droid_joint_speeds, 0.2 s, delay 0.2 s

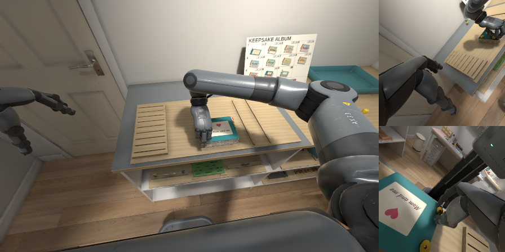R joints 68 49 -69 100 115 -102 -115, 452 -115 80, 0 2 -100, -100 -2 0, 28, tips 16 24 124, 26 69 125, 6 69 124, -13 40 66. L joints 67 146 -64 136 -48 46 164, 373 295 307, 0 1 -100, -94 34 0, 96, tips 17 13 122, 29 -106 123, 6 -107 125, -18 -107 121. Torso joints 675. Base. Head -8 52. Camera 125 -10 573, 61 -9 -79, -14 -99 0

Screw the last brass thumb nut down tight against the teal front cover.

[0.08, -0.09, -0.17, -0.01, -0.12, -0.01, -0.24, 0.70, 0.000, 0.000, 0.000, 0.000, 0.000, 0.000, 0.000, 0.000, 0.000, 0.000, 0.000, 0.000, -0.01, 0.00, -0.04, 0.01, -0.01, -0.03, -0.02, 0.00, 0.000, 0.000, 0.000, 0.000, 0.000, 0.000, 0.000, 0.000, 0.000, 0.000, 0.000, 0.000, 0.011, 0.000, 0.000, 0.00, 0.00, 0.00]
